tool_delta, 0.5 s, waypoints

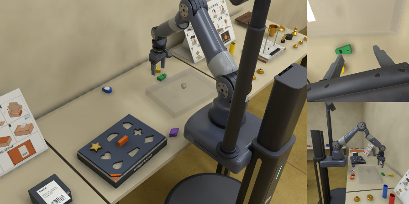R 54 1132 1591, 0 100 -1, -60 0 -80, 74. Base. Camera 1232, 2 65 76, 100 -2 0

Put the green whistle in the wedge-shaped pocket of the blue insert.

R490442527500500509500 B500500500
